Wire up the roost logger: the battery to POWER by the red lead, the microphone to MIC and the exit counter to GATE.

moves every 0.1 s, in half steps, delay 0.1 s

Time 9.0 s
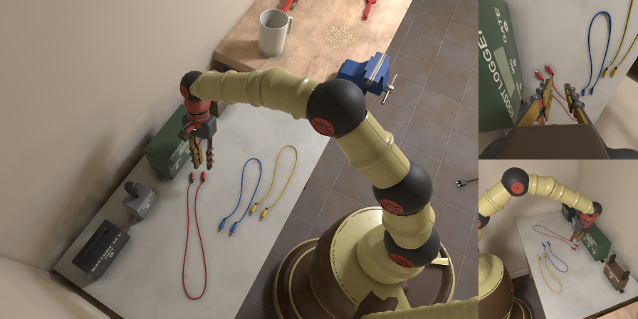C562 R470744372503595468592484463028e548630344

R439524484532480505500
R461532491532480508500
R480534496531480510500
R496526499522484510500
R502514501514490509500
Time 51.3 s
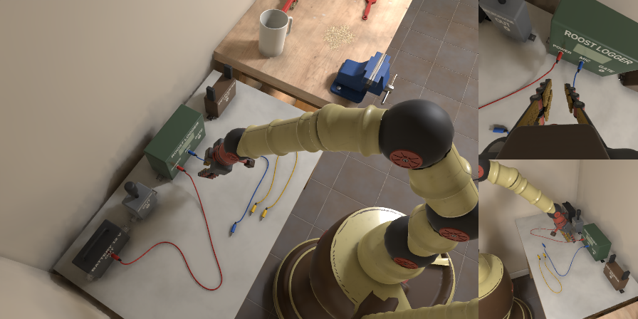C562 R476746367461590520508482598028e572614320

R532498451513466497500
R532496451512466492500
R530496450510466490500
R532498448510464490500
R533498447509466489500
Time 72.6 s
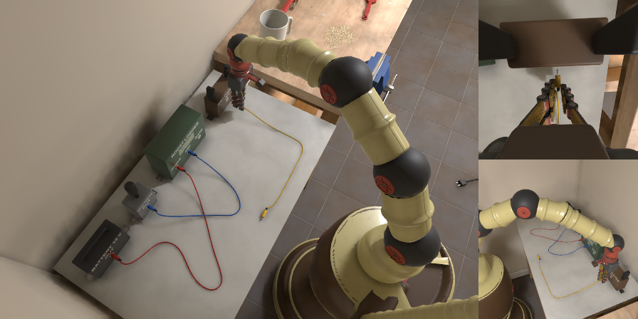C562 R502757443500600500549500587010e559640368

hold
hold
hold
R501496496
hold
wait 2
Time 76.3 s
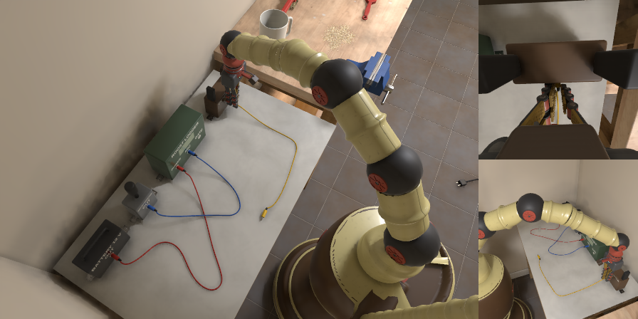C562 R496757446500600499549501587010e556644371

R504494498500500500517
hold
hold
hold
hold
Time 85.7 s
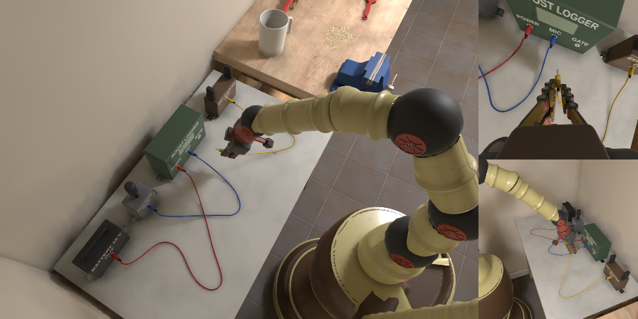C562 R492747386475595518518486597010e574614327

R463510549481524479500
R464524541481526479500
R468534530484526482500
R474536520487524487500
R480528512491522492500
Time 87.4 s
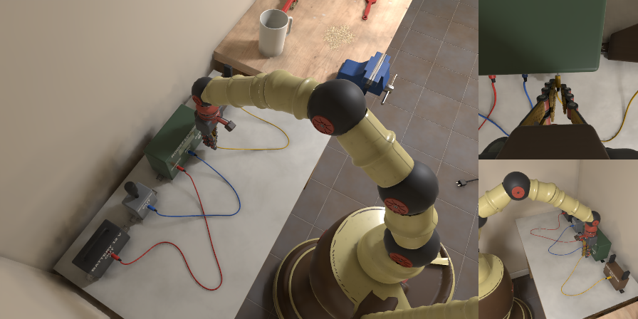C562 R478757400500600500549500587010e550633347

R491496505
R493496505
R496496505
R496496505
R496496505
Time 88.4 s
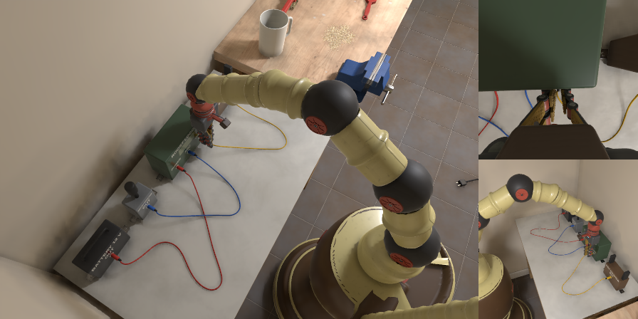C562 R474757402501600499549500587010e547636349

R492496507
R488496508
R489496507
R485494509
R484494510
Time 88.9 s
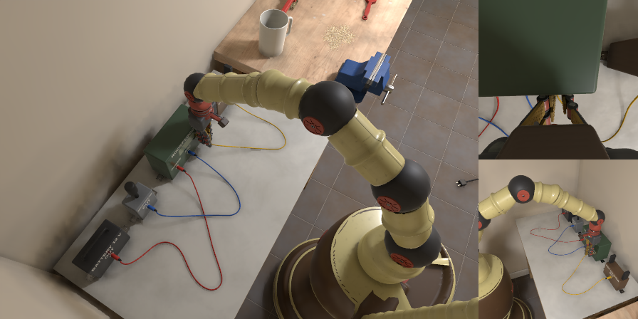C562 R473757403502600498549500587010e546637349

R484494510
hold
hold
R495492503
R499492502
R503494500
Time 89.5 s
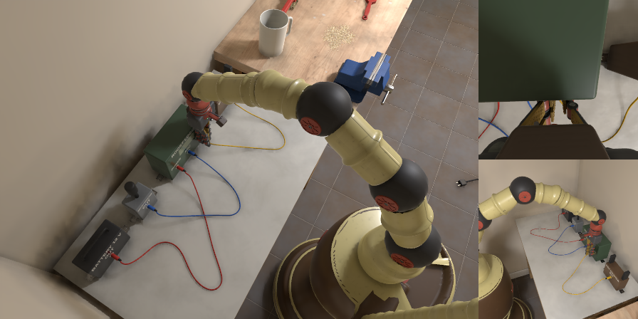C562 R472757403502600498549500587010e544638350

R504494498
R504494498
hold
hold
R504494498500500500518
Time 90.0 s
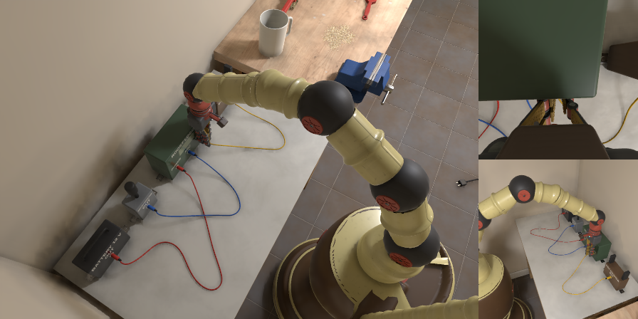C562 R472758403501600499549500587010e546637349

hold
hold
hold
hold
hold
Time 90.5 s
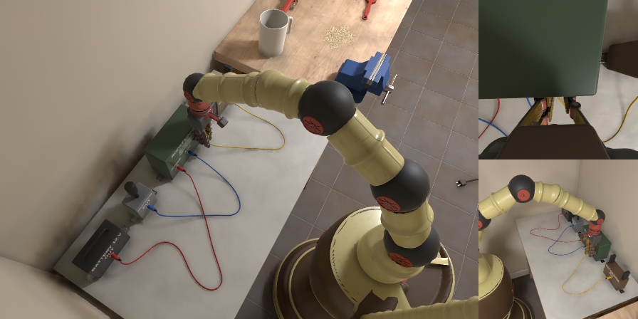C562 R472757403501600499549500587022e546637349

hold
hold
hold
hold
hold
R506482499502500504500
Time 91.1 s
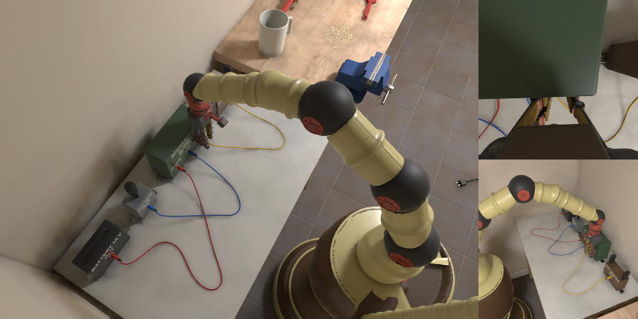C562 R472757403501600499549500587028e546637349

R511464496505500509500
R522438489510500513500
R535420482515500517522
R550414473515500520500
R562420465515500520500
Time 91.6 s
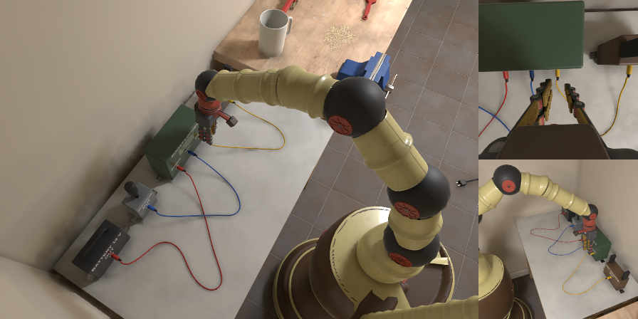C562 R477744400490599508549498587028e556626342

R571432460515500520500
R575440458518500519500
R581444457518500519500
R578444458515500520500
R573448461512500517500
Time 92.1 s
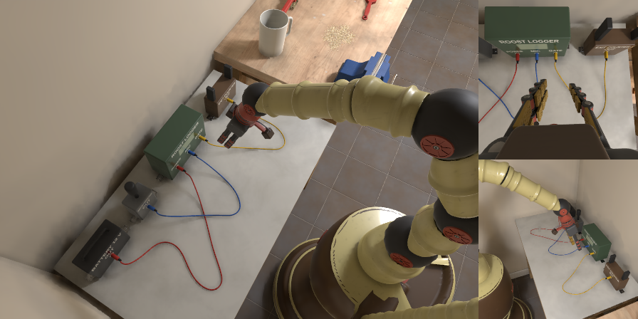C562 R496728389471593523550494587050e584609322

R562456468511500514500
R544470477508500509500
R527480486505500504500
R512490494502500501500
hold
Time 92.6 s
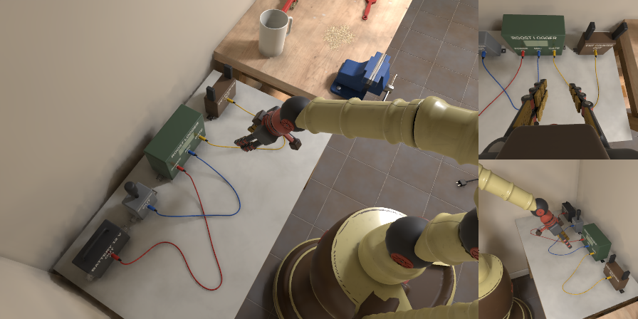C562 R508719382462587531550492586050e603604307

hold
hold
hold
hold
R504496501
R504494501
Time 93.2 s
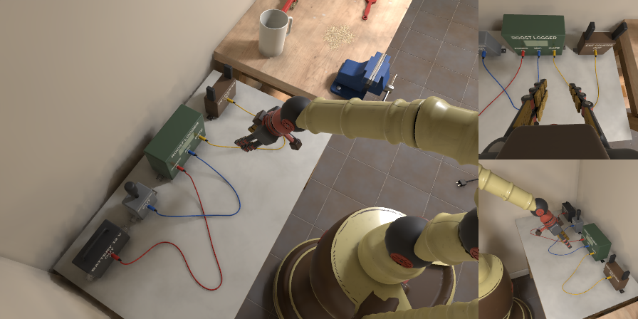C562 R508719382462587531550492586050e604604306

hold
hold
R503498500
hold
hold
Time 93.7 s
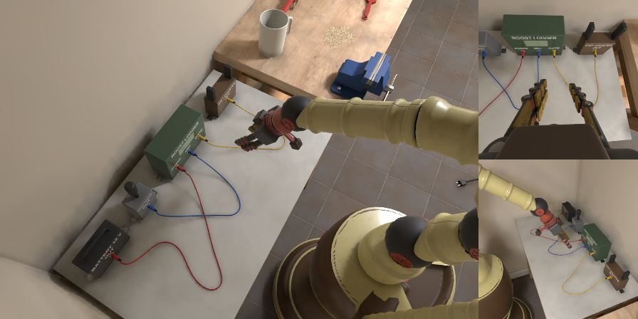C562 R508719382462587531550492586050e604604306

hold
hold
hold
hold
hold
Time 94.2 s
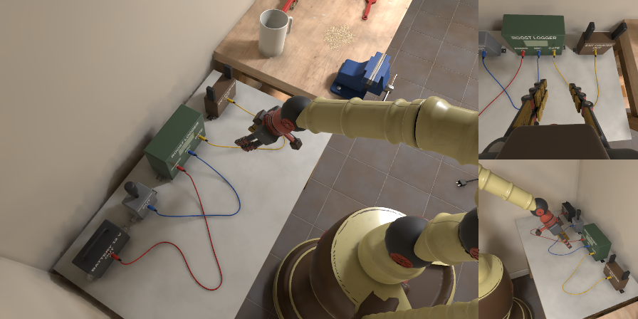C562 R508719382462587531550492586050e604604306

done
